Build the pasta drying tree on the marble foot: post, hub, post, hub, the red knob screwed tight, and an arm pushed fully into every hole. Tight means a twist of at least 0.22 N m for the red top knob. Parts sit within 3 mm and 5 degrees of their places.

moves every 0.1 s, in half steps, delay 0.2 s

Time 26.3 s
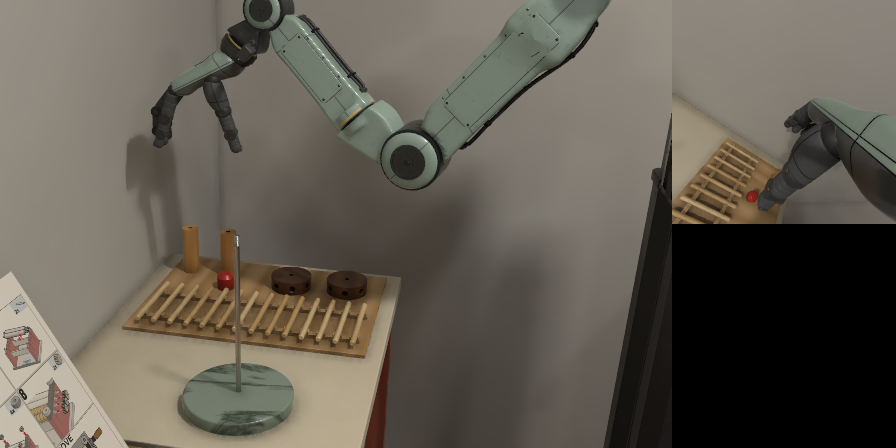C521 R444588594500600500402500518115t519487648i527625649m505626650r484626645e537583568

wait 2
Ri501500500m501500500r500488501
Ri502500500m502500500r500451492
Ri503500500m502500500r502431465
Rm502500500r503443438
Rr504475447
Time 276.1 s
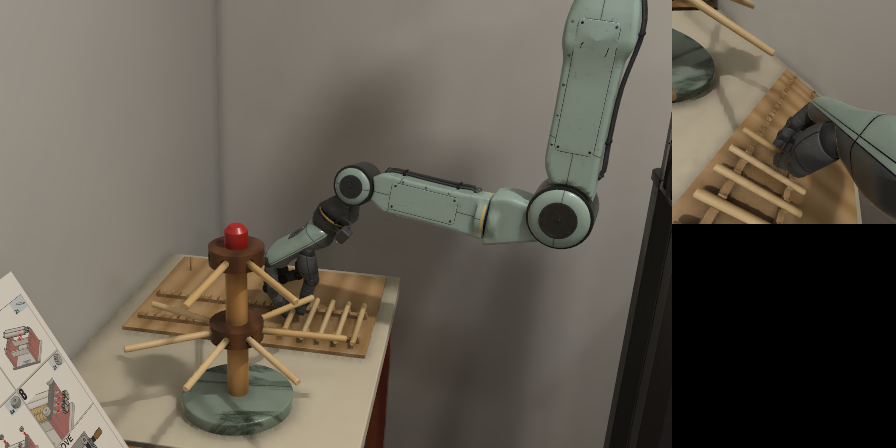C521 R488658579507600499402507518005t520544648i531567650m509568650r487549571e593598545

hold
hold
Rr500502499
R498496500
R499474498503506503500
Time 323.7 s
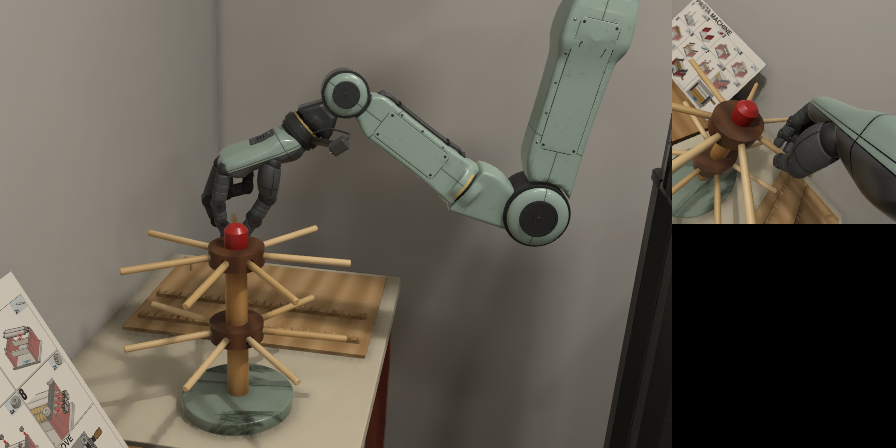C521 R467605538481598498403481485009t519543648i531571650m508571650r487550567e581597545

Rt500499500r500500508
Rr500499506
Rr500499504
hold
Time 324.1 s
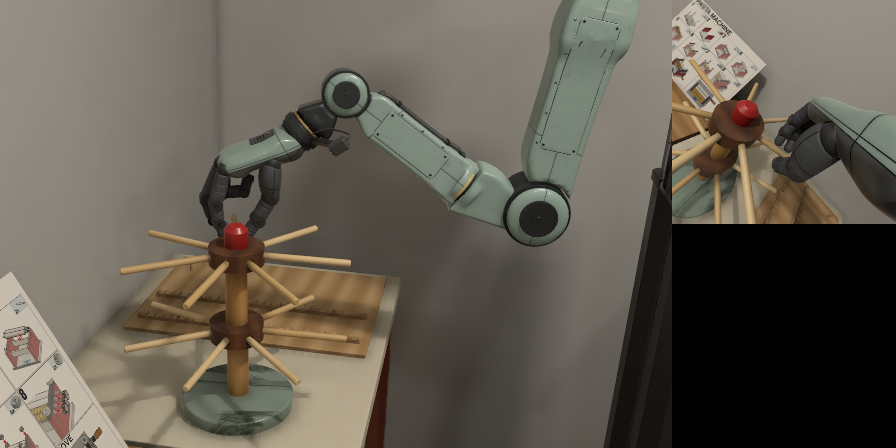C521 R467605538481598498403481485018t519538648i531575650m508575650r487549576e581597545

Rr500500501
hold
R502488500502500500500t500499500i500501500m500501500
R508468500502498500500
R515456495506490499500
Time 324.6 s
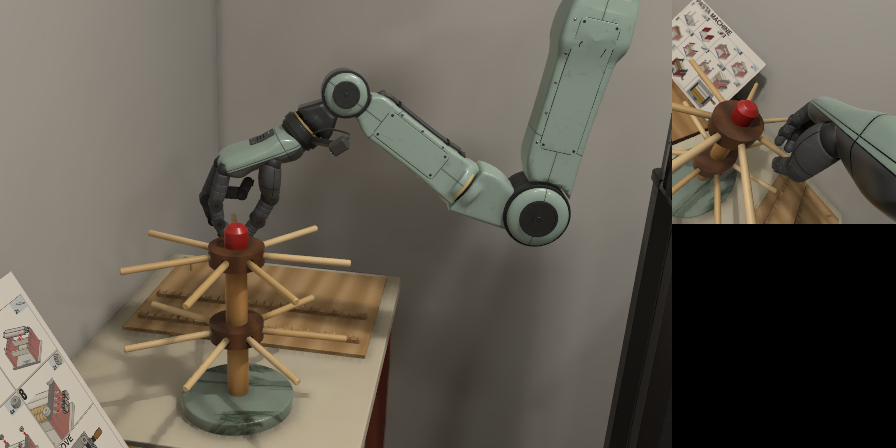C521 R467605538481598498403481485018t519538648i531575650m508575650r487548579e581597545

R524456487512476501500
R532464477516468500500
R535476473518466500500
R536484470516466500500
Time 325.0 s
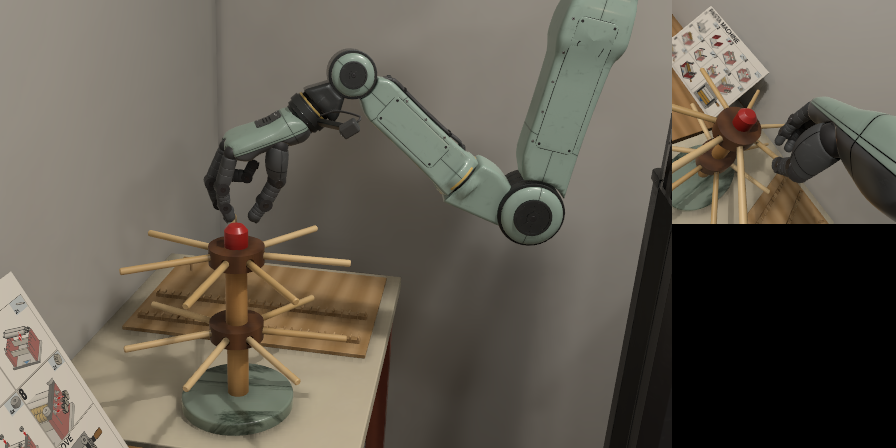C521 R470597537480598501405481476020t519537648i531576650m508576650r487548579e579596545

R536488470516466500500
R532492469516466500500
R532496469517466498500
R530498468519466498500
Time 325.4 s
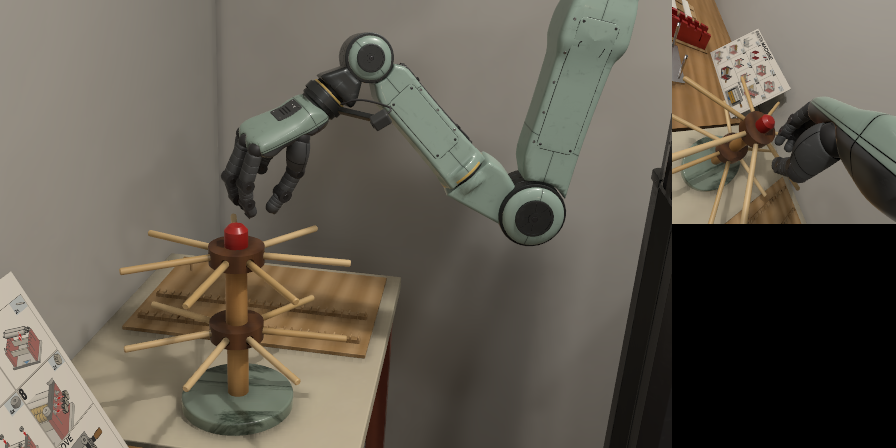C521 R478593531478597510414486450020t519537648i531576650m508576650r487548579e579596544

R530498468518466500500
R528502468516466500500
R528504468516468500500
R526506469516468500500
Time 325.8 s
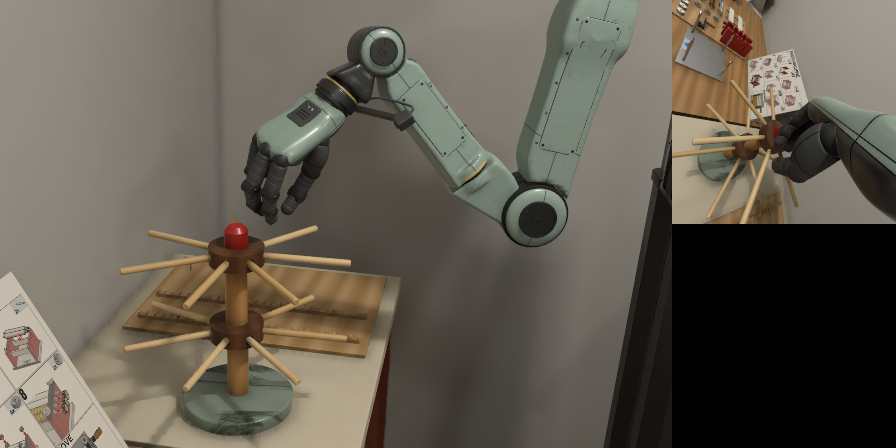C521 R485592523474595518433495426020t519537648i531576650m508576650r487548579e579596543

R526508469517468498500
R524510469516466500500
R524512469516466500500
R524514469518466500500
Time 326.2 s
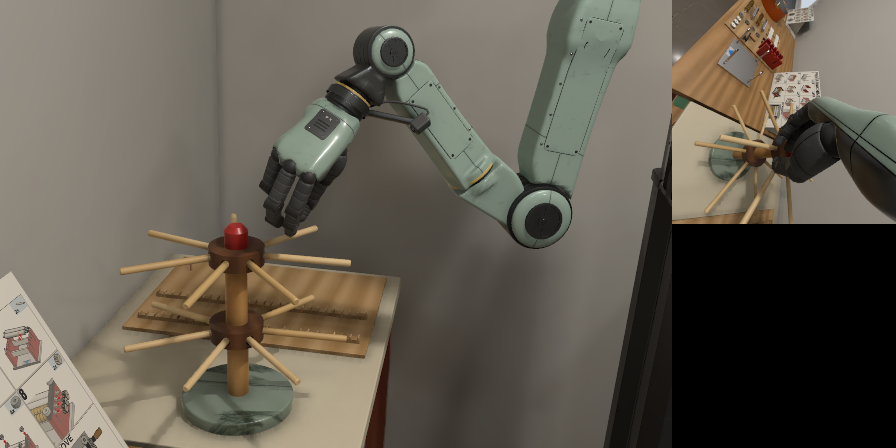C521 R490593517469592523450505413020t519537648i531576650m508576650r487548579e580597542

R522516470518468500500
R522518470516468500500
R520518470516466502500
R519520472516466502500
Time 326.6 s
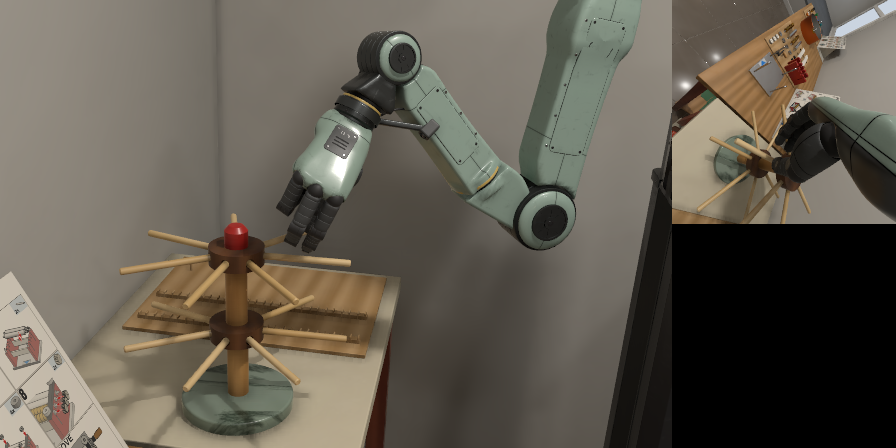C521 R496597510461588528476520405020t519537648i531576650m508576650r487548579e581597540

R519522474515466499500
R517524473515466499500
R515526473516466500500
R513520480512474501500
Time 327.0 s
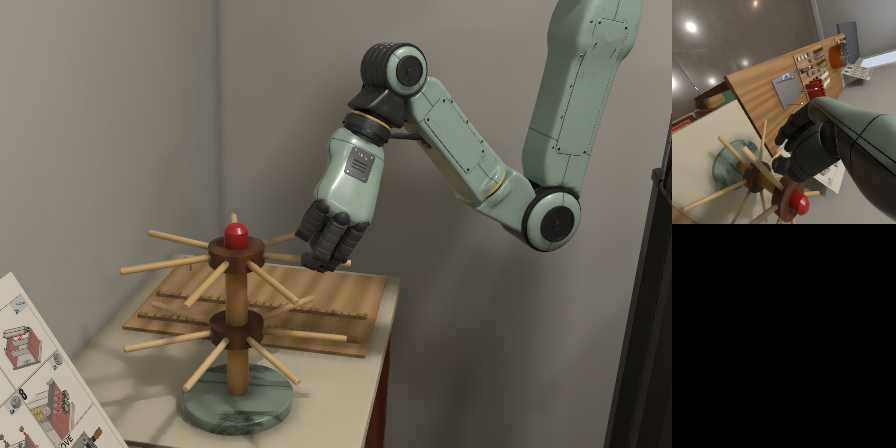C521 R499601504453584527501532405020t519537648i531576650m508576650r487548579e583597539

R506508491
hold
R500500502
hold
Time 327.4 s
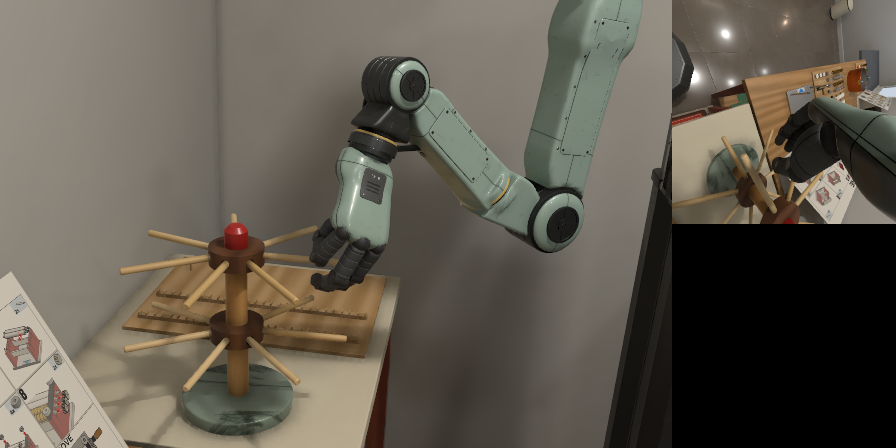C521 R501604500448581526515538409020t519537648i531576650m508576650r487548579e583597539

hold
R505512489508486500500
R509524481516472500500
R511528480516466500500
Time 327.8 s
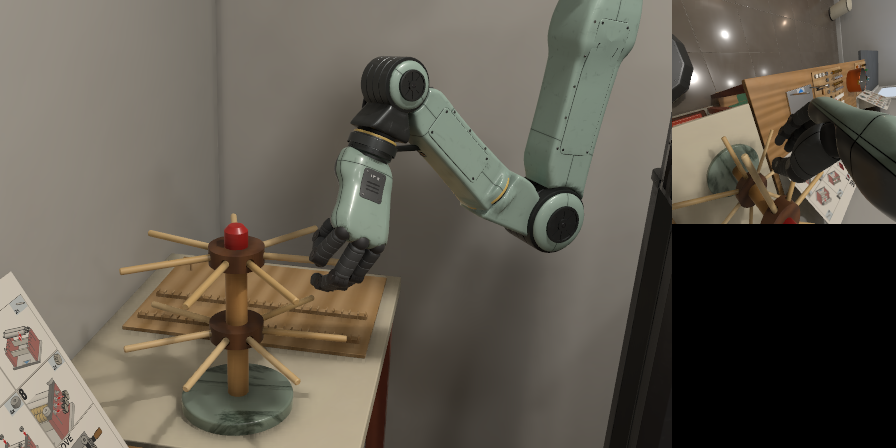C521 R501605500448582526516539409020t519537648i531576650m508576650r487548579e583597539

R509526481516466502500
R506526483516466502500
R506526485516466500500
R503526486516466500500
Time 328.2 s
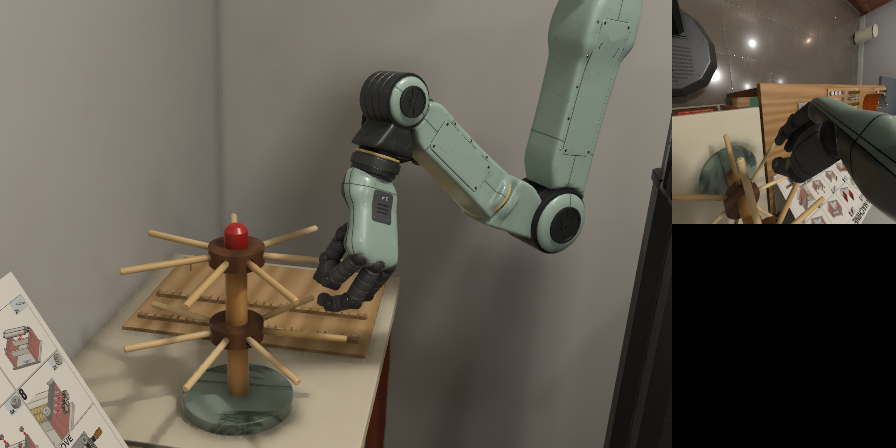C521 R503611496441578522537551422020t519537648i531576650m508576650r487548579e583597538

R501526488516466500500
R501524488516466500500
R500524490516466500500
R498522491516466500500
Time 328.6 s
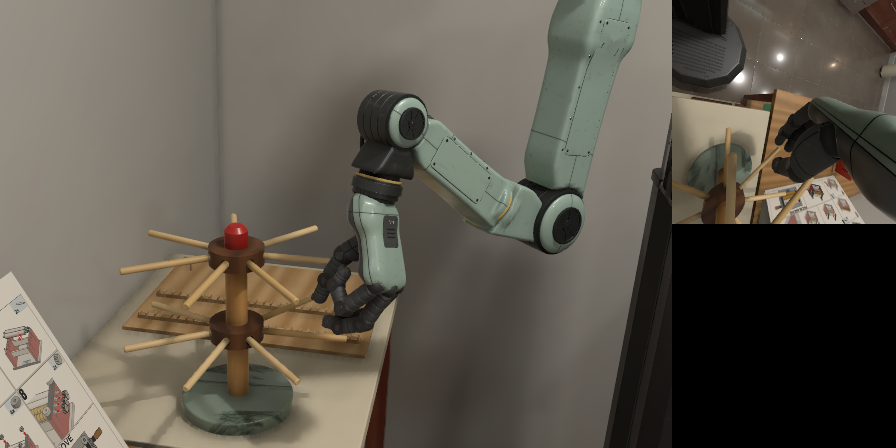C521 R503616492436575516555560442020t519537648i531576650m508576650r487548579e583597536

R496520493516468502500
R496520493516468502500
R495520495516468500500
R493520496516466500500
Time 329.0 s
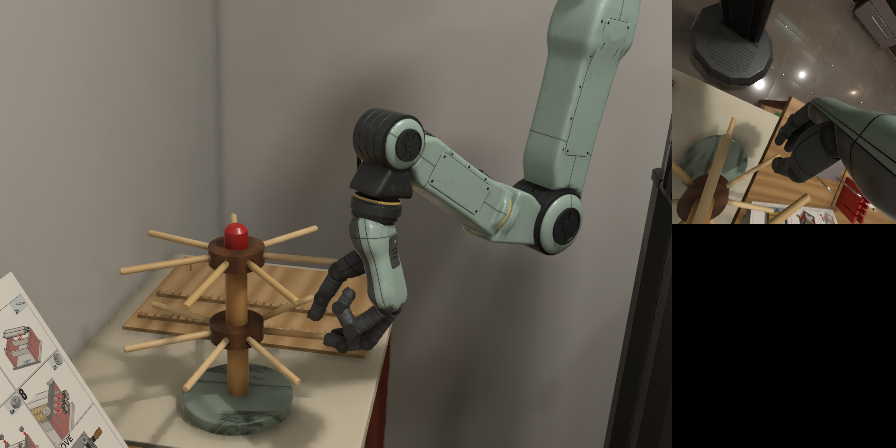C521 R502621490432573509567566466020t519537648i531576650m508576650r487548579e582596535

R493520496516466500500
R493518496516468502500
R491516496518468502500
R490516498518466500500
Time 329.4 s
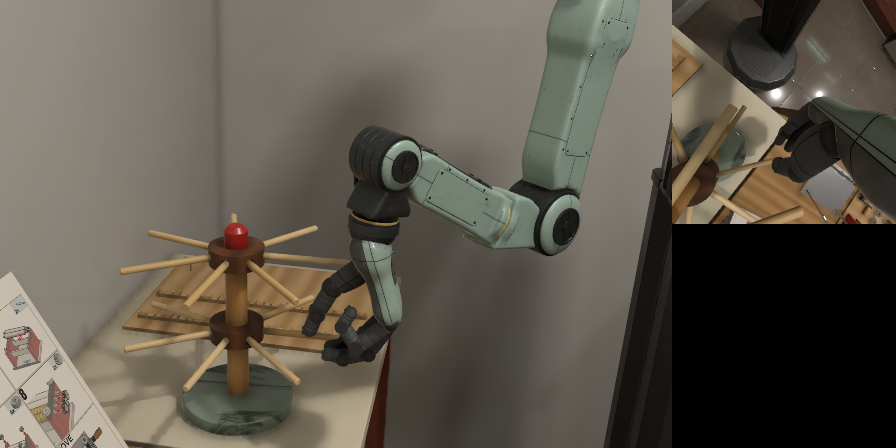C521 R501626489431572500572569493020t519537648i531576650m508576650r487548579e581596534

R490516498516466500500
R490516500516468502500
R488514499518468502500
R490512500516470502500
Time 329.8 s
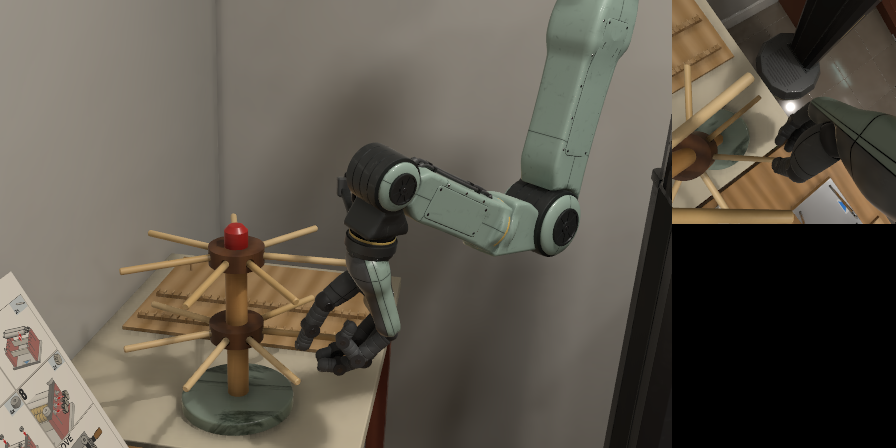C521 R499629488431572492570569520020t519537648i531576650m508576650r487548579e580596532

R492510498512474501500
R496506499508486500500
hold
hold
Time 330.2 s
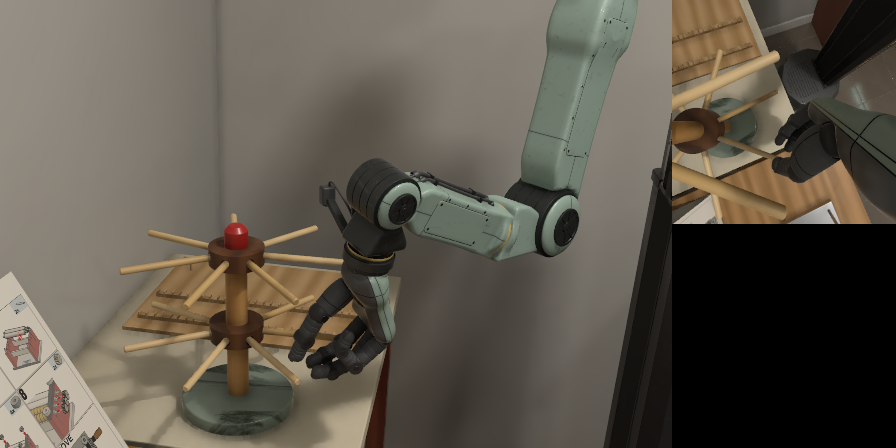C521 R497632487433572486563566540020t519537648i531576650m508576650r487548579e580596532

R494506501
R486514499500500502500
R484516498
R484514496
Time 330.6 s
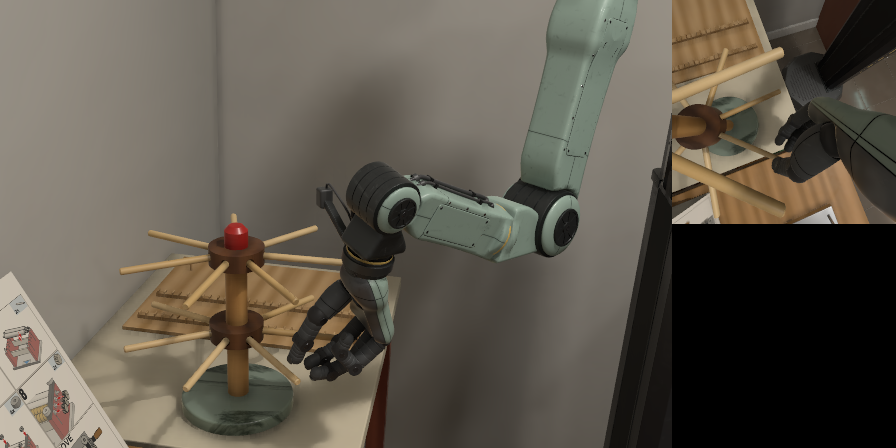C521 R496633487433573486562566542020t519537648i531576650m508576650r487548579e579596531

R484514496
R486512497
R492508498498500500500
hold
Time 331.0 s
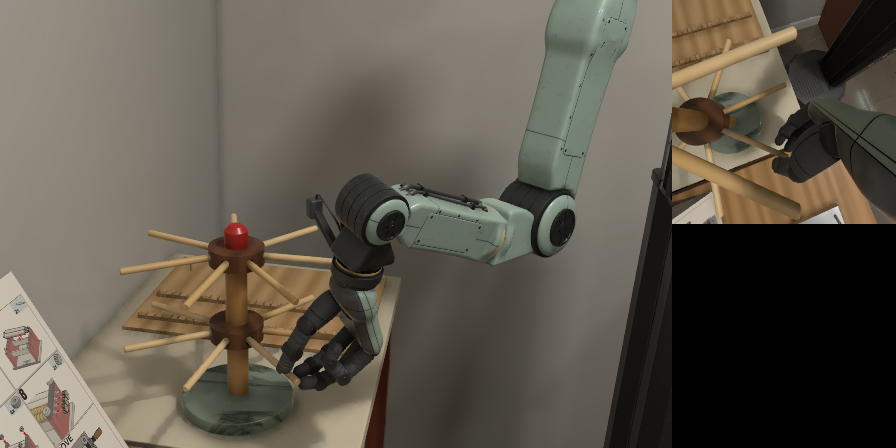C521 R492636486432572486562566542020t519537648i531576650m508576650r487548579e578595530

hold
hold
R503500503t500503500i500496500m500497500
R505500505t500504500i500494500m500495500
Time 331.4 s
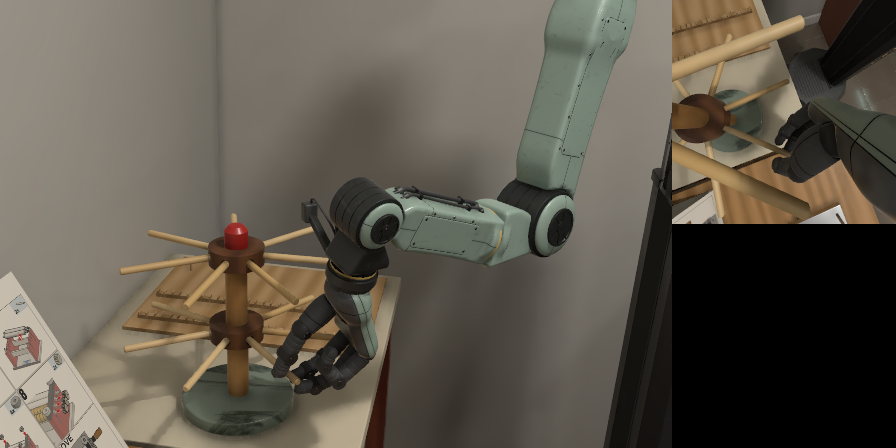C521 R491637486432572485562567542020t519537648i531576650m508576650r487548579e577595530

Rt500504500i500494500m500495500
R500500500t500504500i500494500m500495500
Rt500504500i500494500m500495500
Rt500504500i500494500m500495500
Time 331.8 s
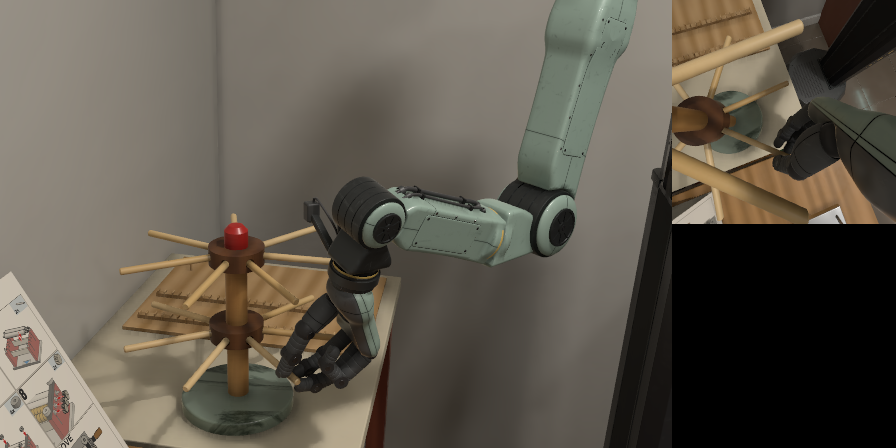C521 R492637487432572485562567542009t519541648i531569650m508570650r487548579e578595531

Rt500502499i499498499m500499499
Rt501509497i498496498m500497498r500500498
Rt502515495i498494497m500495497r500500496
Rt502515495i499493497m499494497
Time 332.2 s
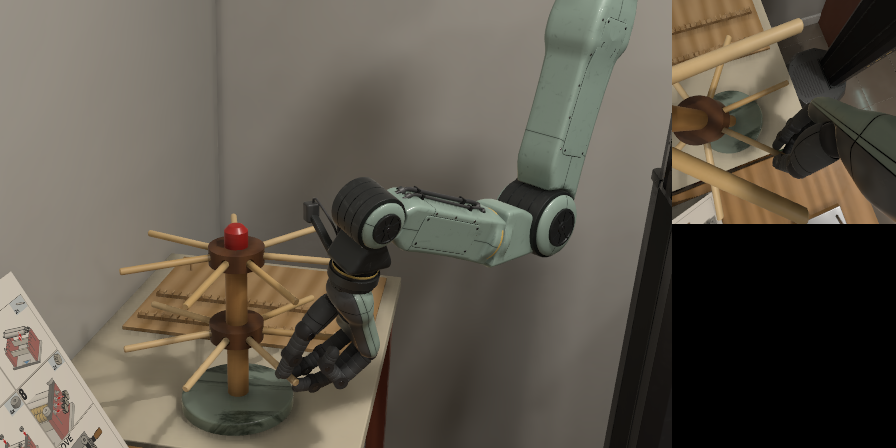C521 R492637487432572485562567542007t519541649i531566650m508568650r487548579e578595531

Rt502515495i499492497m499493496r500500496
Rm499493497r500500497
Rr500500497
Rr500501497
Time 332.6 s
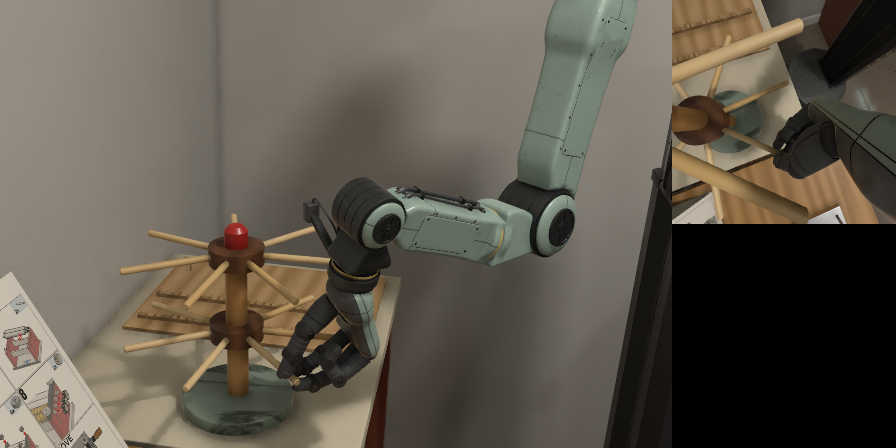C521 R492637487432572485562567542004t519543648i531566650m508568649r487548574e578595531

hold
R496498499r500501497
R492498498
Rr500501498
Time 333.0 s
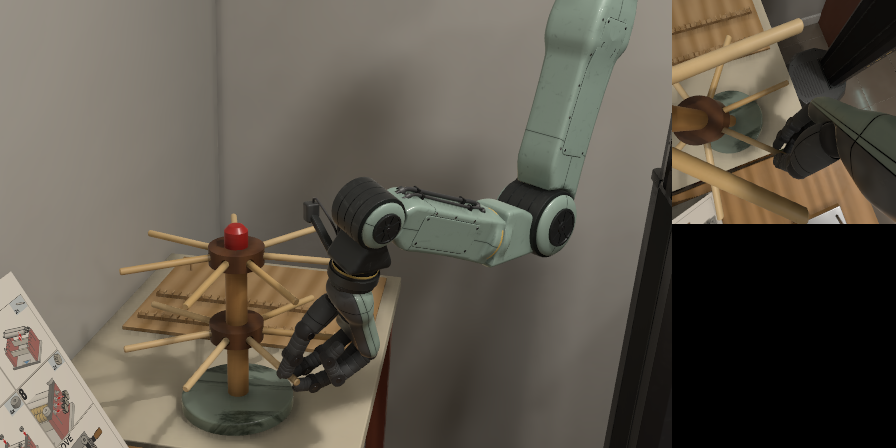C521 R492637487432572485562567542004t519543648i531566650m508568650r487549570e578595530

hold
R500500500t501514496r500502499
hold
Rt501511497i498494498m500495498
Rt500504499i499498499m500498499r500499500
Rt500500499i501500500m500501500
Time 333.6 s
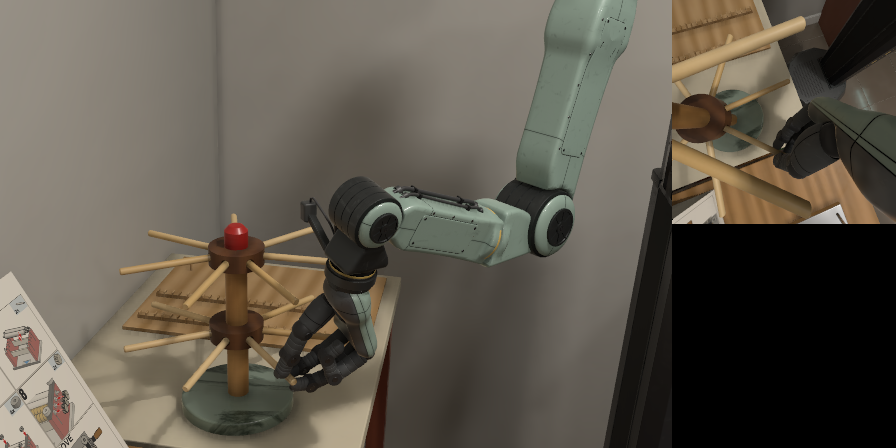C521 R491637486432572485562567542005t519543648i531566650m508567650r487552568e577595530

Rt500499500i501501500
Ri500501500m500501500
Rt500499500m500501500
Rt500497500i500503500m500503500
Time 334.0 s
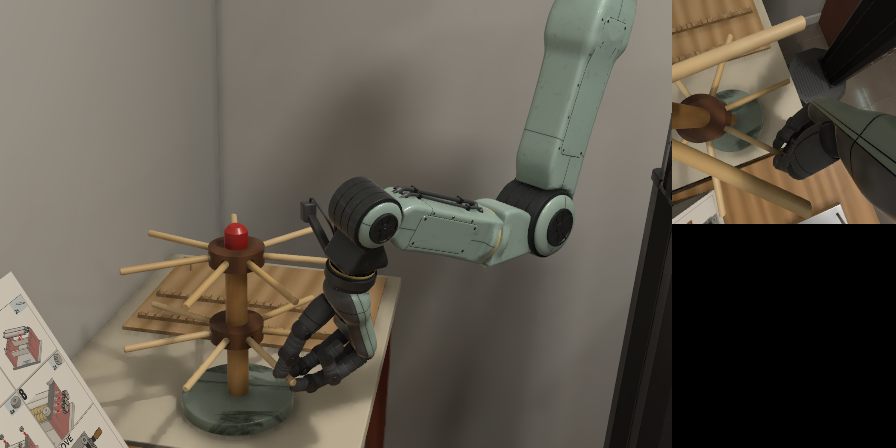C521 R491637486432572485562567542008t519542648i532567650m508569650r487551568e577595530

Rt500494500i500507500m500506500r500499504
Rt500495500i500507500r500499506
Rt500498500i499505500r500498508
Rr500499506
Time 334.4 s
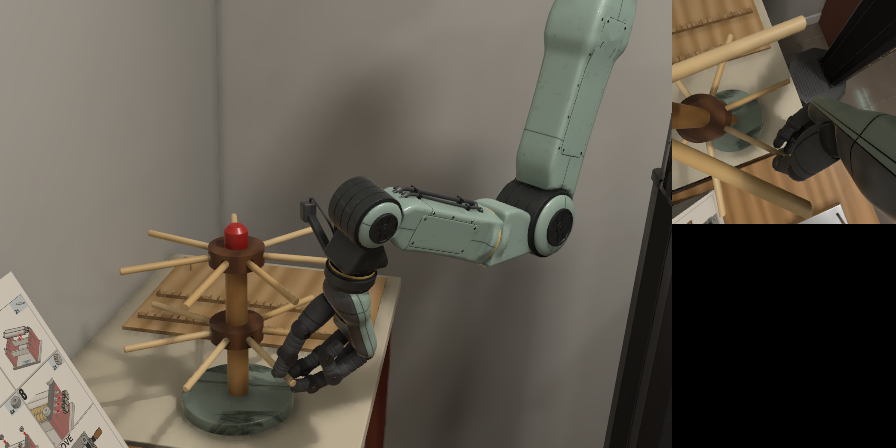C521 R491637486432572485562567542017t519537649i532573650m508574650r487550570e577595530

Rr500499505
Rr500500503
hold
hold
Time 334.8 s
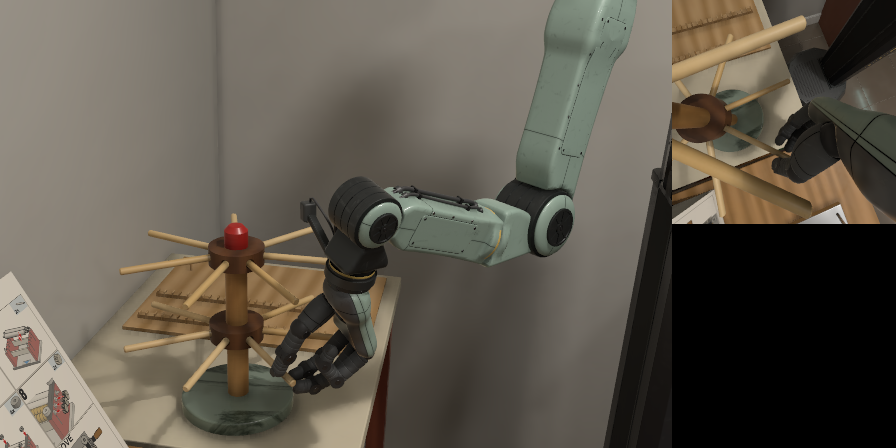C521 R491637486432572485562567542021t519536648i531576650m508575650r487548578e577595530

R516484504
R531468507500502502500
R533466508495512505500
R527470507487524509500
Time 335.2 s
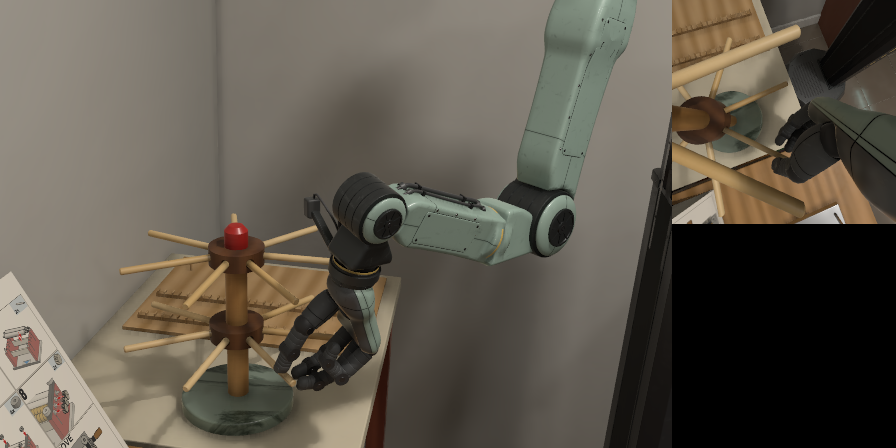C521 R494633487432572485562567541021t519536649i531576650m508575650r487548579e579596531

R523472508485530511500
R519472507485532513500
R517472508485532513500
R514470510485532513500
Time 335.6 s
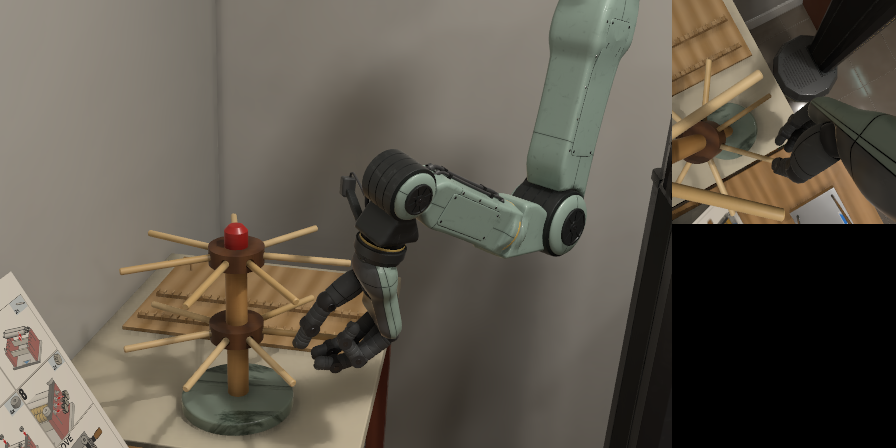C521 R499627489425566492563574524021t519536649i531576650m508575650r487548579e583596534

R514470512485532511500
R511470513485532511500
R509470514485530513500
R509470514485530513500
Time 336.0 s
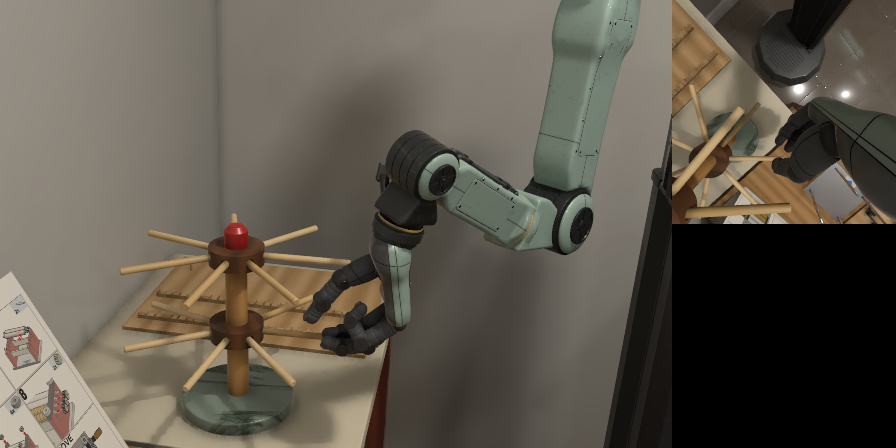C521 R502619492419558506558582496021t519536649i531576650m508575650r487548579e588597538

R507468514485532513500
R506468516485532513500
R504470517485532513500
R504470517485532513500
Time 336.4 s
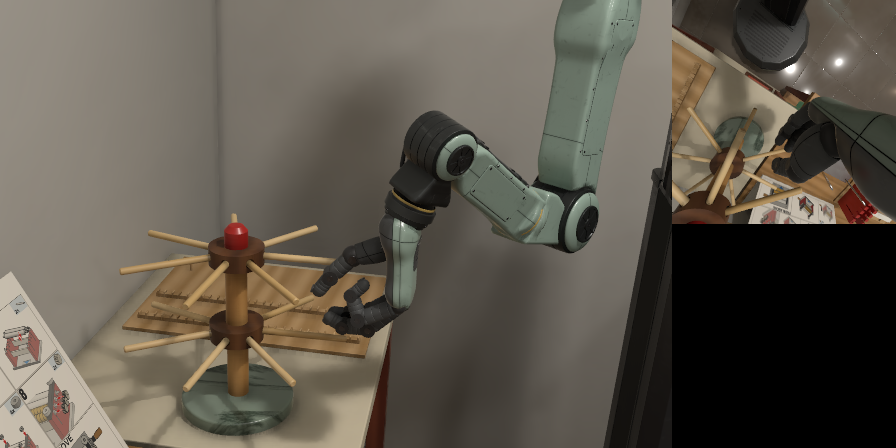C521 R504612496416551519546585473021t519536649i531576650m508575650r487548579e590597540

R502468517485532513500
R502466519485532511500
R499468522485530511500
R496468524487532513500
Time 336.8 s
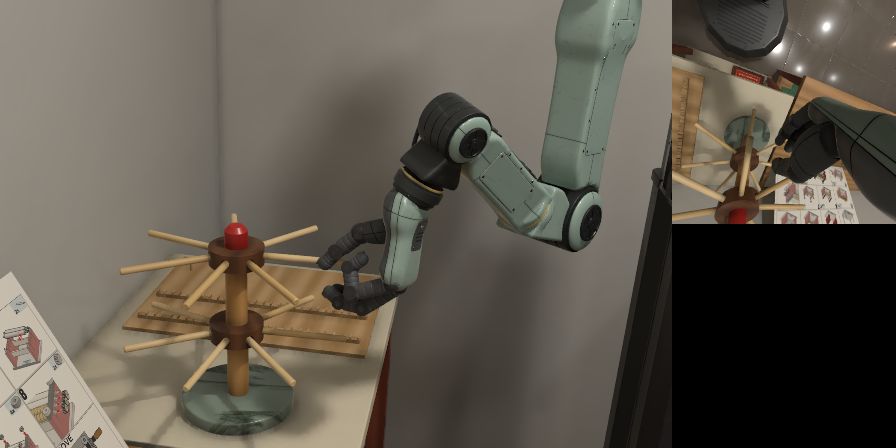C521 R504605501418547533529584454021t519536649i531576650m508575650r487548579e592598541

R496468526487532513500
R496468526485532513500
R495468530485532513500
R493470531487532513500
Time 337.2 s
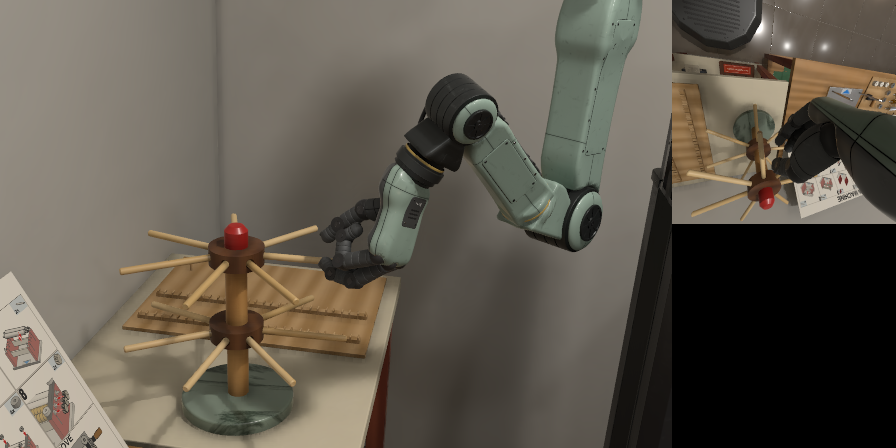C521 R504598507424544547509579439021t519536649i531576650m508575650r487548579e592598541

R490470535487532513500
R487472538485532513500
R486474542485532513500
R483476543487532511500
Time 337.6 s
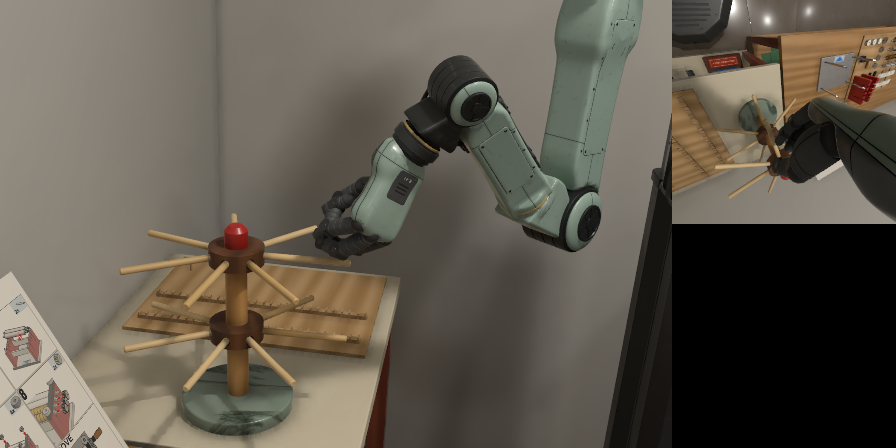C521 R502591515433544560485571431021t519536649i531576650m508575650r487548579e591598541

R482478547487532511500
R480482551485532513500
R479488555485532513500
R478492558487532513500
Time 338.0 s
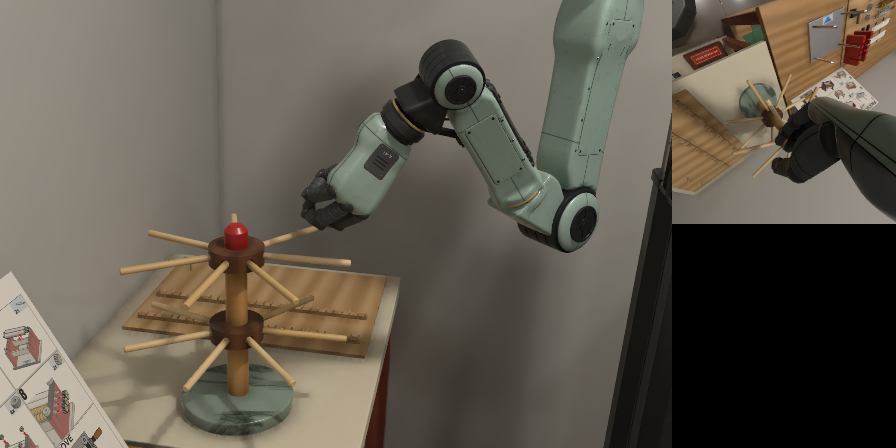C521 R499587525443546569465562430021t519536649i531576650m508575650r487548579e590597541

R475496560487532513500
R478500558487528511500
R485502536492518506500
hold
